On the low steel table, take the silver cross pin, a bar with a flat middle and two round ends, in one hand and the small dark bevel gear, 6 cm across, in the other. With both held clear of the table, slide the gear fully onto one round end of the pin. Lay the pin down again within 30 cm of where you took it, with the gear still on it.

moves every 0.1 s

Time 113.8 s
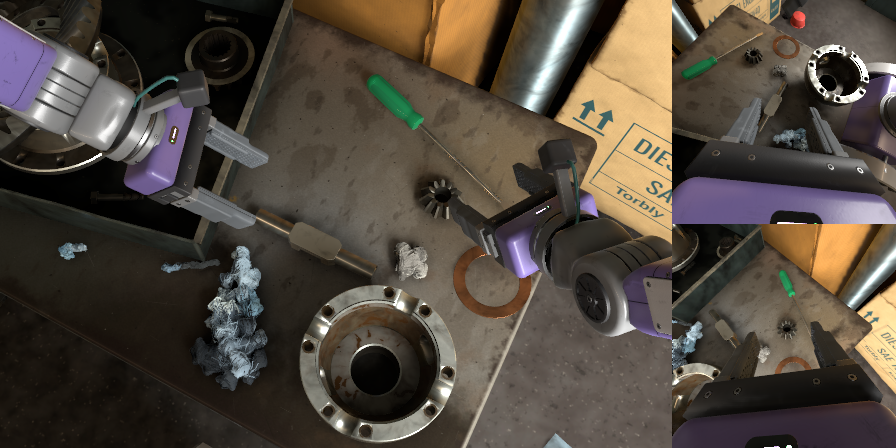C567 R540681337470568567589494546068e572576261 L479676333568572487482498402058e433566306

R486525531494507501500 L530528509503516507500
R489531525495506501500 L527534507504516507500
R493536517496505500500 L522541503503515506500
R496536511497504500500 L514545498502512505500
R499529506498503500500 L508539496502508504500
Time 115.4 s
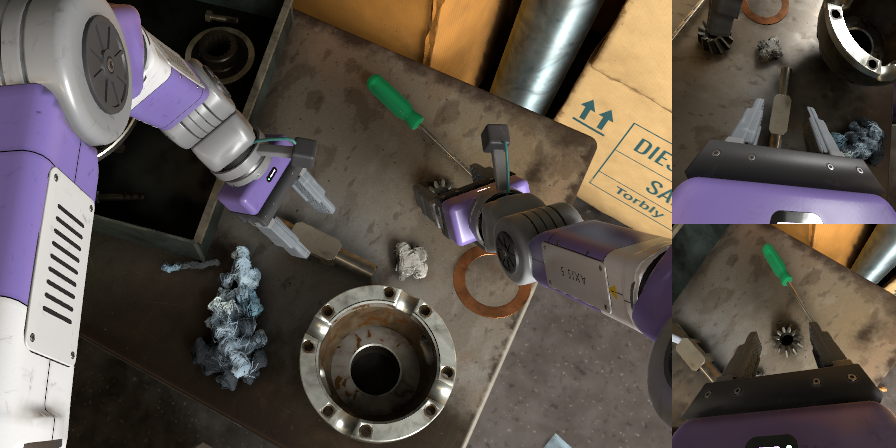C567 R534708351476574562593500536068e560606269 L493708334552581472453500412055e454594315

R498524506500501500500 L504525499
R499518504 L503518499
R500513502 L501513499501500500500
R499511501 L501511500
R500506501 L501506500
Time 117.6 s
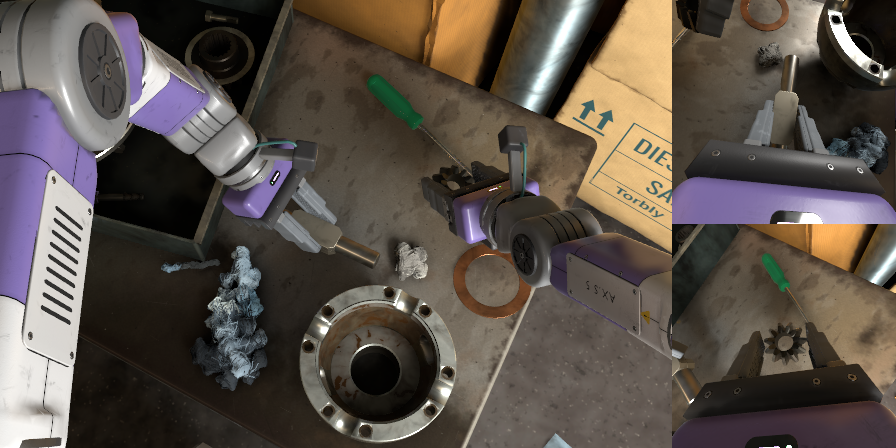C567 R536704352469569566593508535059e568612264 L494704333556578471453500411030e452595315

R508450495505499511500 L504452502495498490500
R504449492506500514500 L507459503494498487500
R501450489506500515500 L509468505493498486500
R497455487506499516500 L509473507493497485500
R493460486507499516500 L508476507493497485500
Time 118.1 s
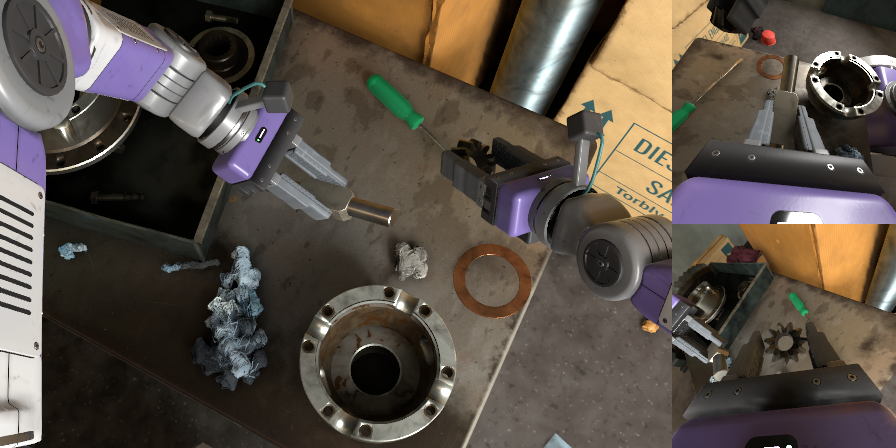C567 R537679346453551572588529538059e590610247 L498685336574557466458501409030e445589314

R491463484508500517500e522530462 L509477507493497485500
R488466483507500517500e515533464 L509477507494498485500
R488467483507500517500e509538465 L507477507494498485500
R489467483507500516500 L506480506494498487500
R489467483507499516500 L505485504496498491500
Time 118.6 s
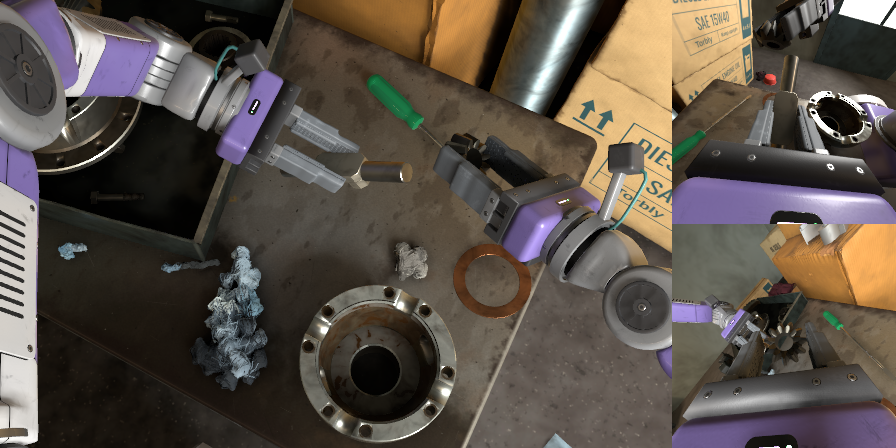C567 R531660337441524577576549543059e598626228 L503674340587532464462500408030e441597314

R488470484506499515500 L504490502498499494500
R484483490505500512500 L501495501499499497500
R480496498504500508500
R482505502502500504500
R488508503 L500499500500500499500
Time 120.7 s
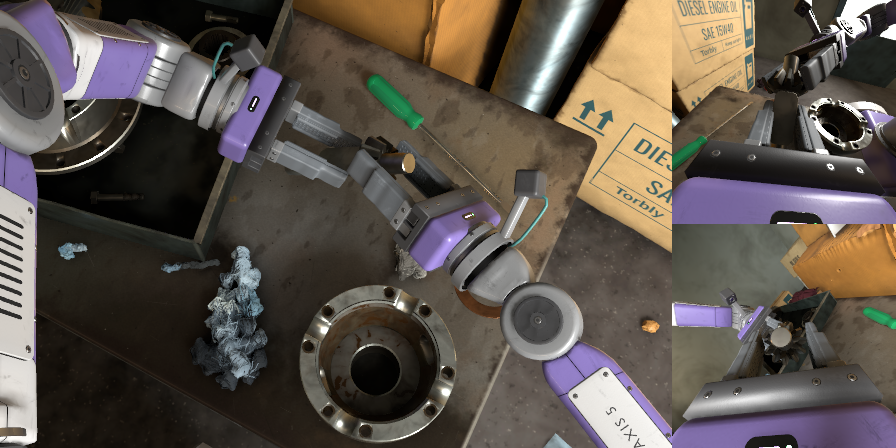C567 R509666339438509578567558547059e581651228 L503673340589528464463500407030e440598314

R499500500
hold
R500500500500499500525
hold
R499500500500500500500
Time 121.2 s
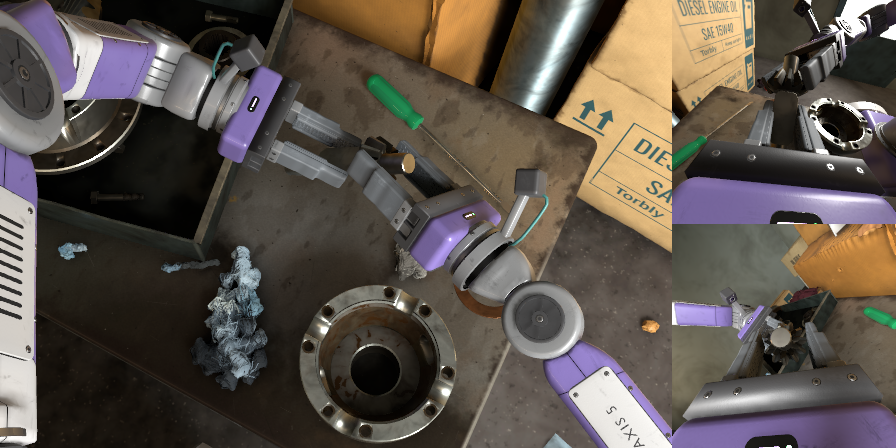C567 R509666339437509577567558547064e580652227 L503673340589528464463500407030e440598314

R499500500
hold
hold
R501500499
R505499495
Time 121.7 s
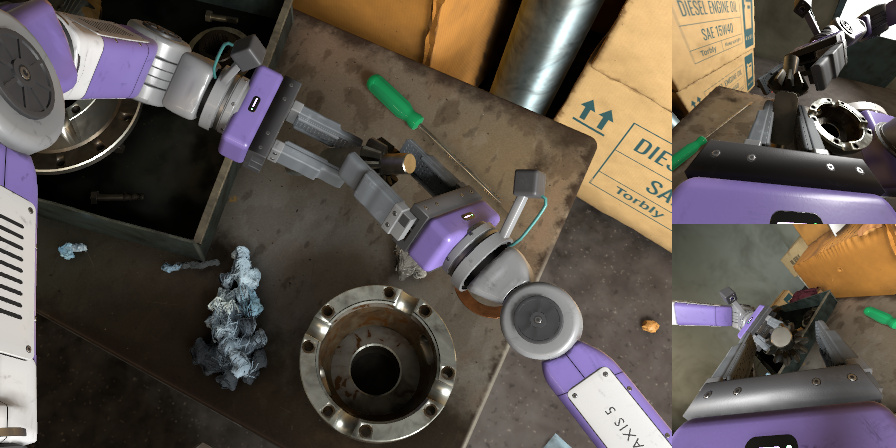C567 R510666339438509578567558547084e580652228 L503673340589528464463500407030e440598314

R510497490e513493492
R518494481500500499500e521489484 L499502499500501501500
R525493474499499497500 L497507498502502503500
R525493474498497493500 L495514496504504506500
R521495478498496488500 L494521494505506509500
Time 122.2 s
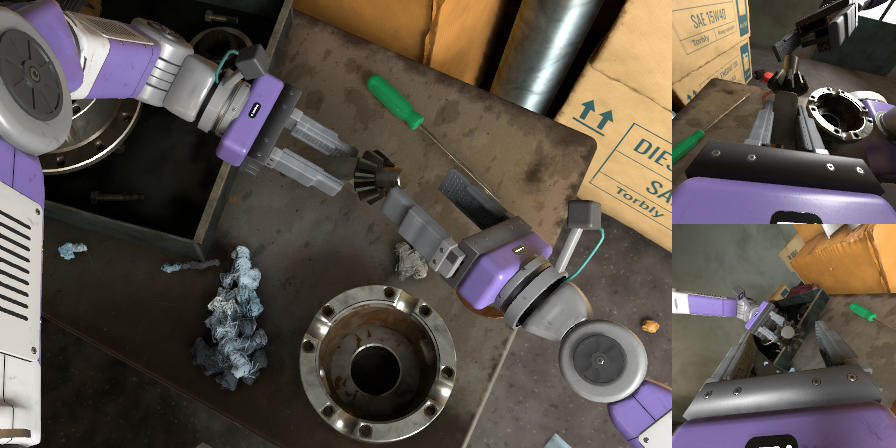C567 R521663327437516576570553547084e593643219 L502678339585537462458501409030e441599314

R516497482498495485500 L493526493506507511500
R513498485497495484500 L491528493507507512500
R513498487497495484500 L490527494507507512500
R514498488497495484500 L490527494507507512500
R513498488497495485500 L491528494507507513500
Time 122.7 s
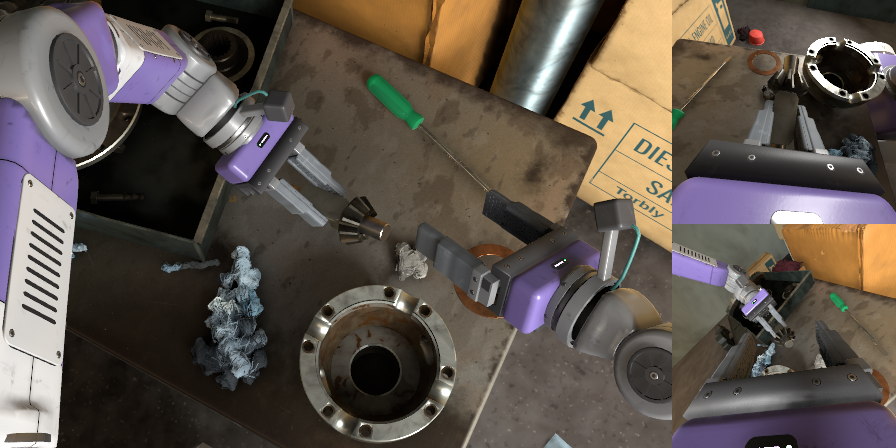C567 R529662319439539569579533552084e605609225 L497694335567561458446502416030e448599315

R512498488497495486500 L490530494506507512500
R509499491498497490500 L492533495505505509500
R505499495499498494500 L495536497504503506500
L497530498502502503500
L499521500
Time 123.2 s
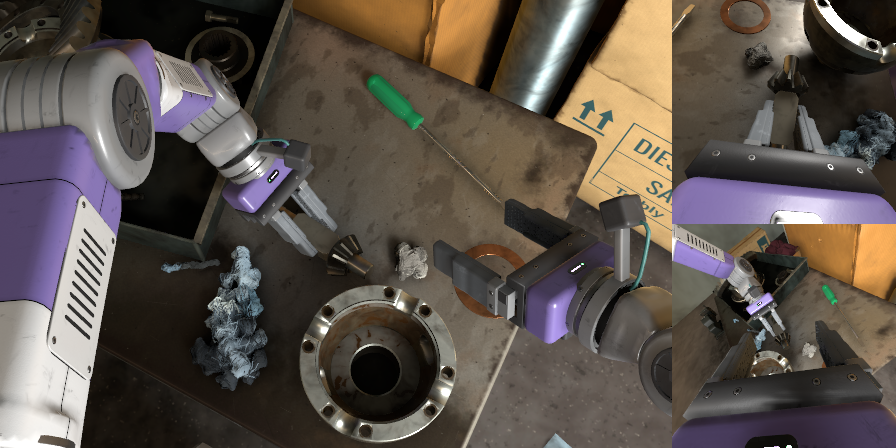C567 R532661316441548565580524555084e605592228 L494712333555572458439500420030e454608315

L499512501
L500506500
R501500500
L500499500
hold
hold
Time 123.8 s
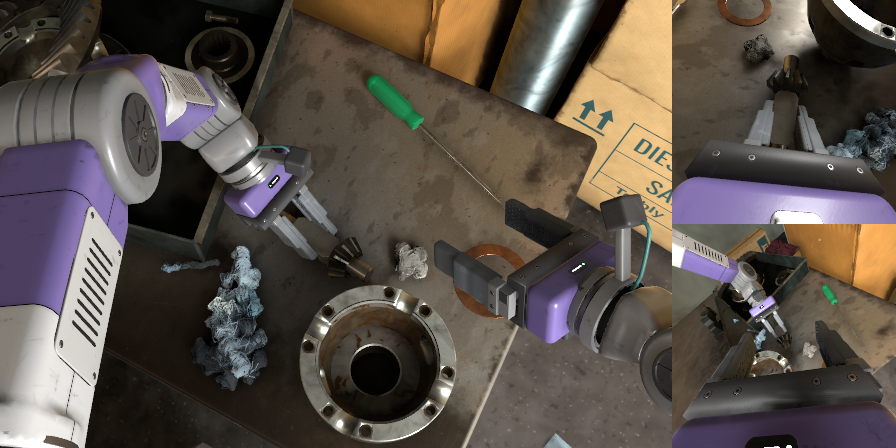C567 R532661316441548565580524555084e605593228 L494715333555572459440501420030e454612314

L500501500500500500525
hold
hold
hold
L500500499
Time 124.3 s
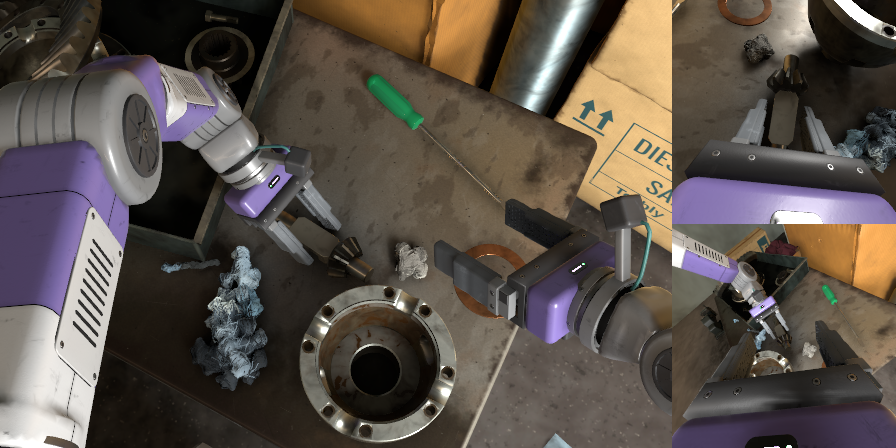C567 R532661316441548565580524555084e605593228 L494715333555572459440501420054e454613314

hold
L500500500
hold
L499496500
L498489501
L497478504
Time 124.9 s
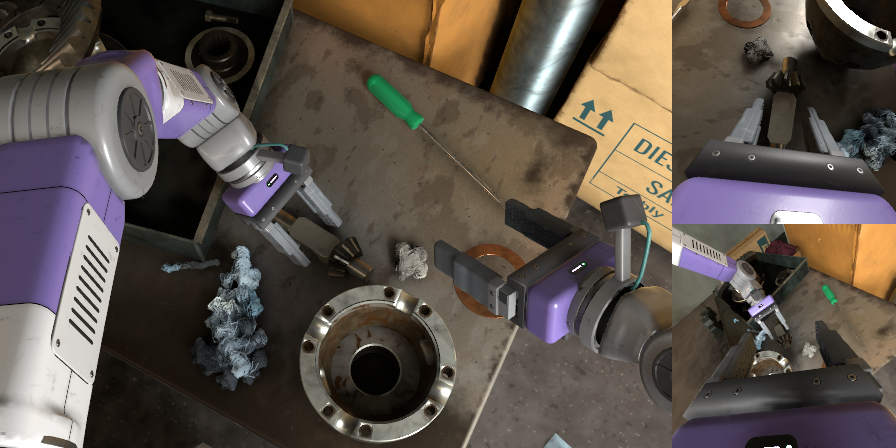C567 R532661316441548565580524555084e605593228 L493713333555572459440501420055e453610314

L494466505
L491457507
L489455508
L489463507
L492475505
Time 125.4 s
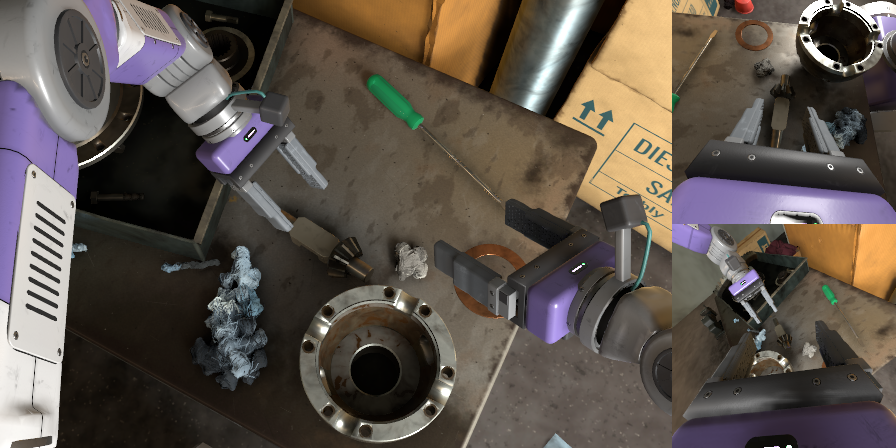C567 R532661316441548565580524555084e605593227 L489692337555572459440501420055e450591315

L496486503
hold
hold
hold
hold
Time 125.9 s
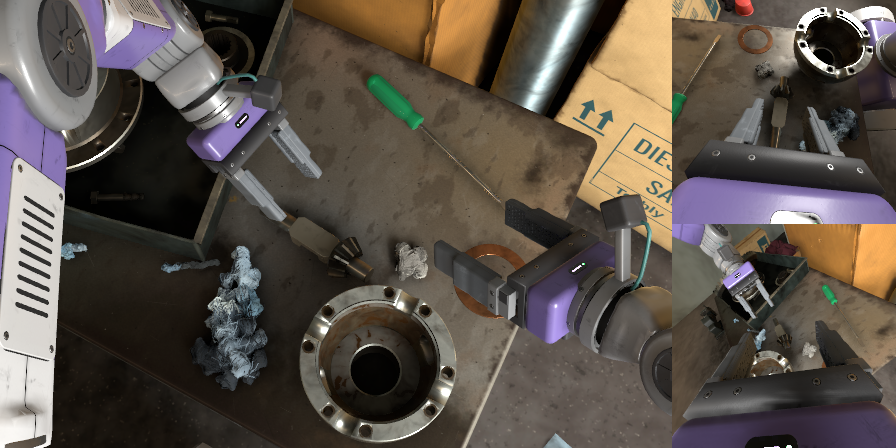C567 R532661316441548565580524555084e605593228 L488688338555572459440501420055e449588315

hold
hold
hold
hold
hold
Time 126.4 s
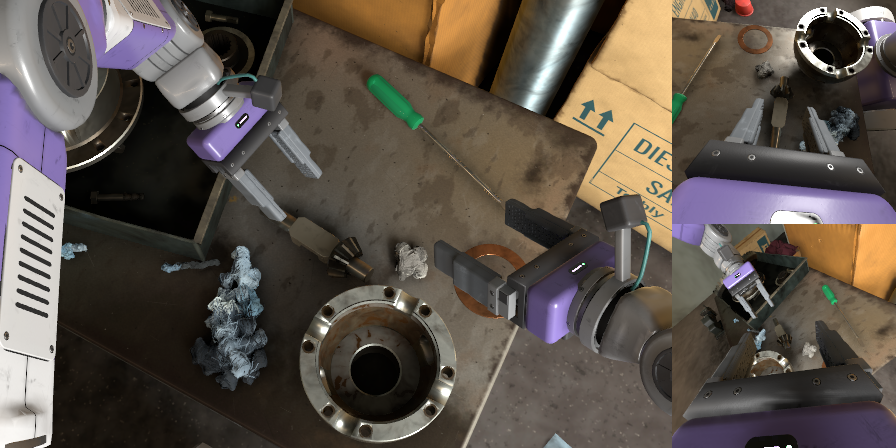C567 R532661316441548565580524555084e605593228 L488688338555572459440501420055e449588315

done
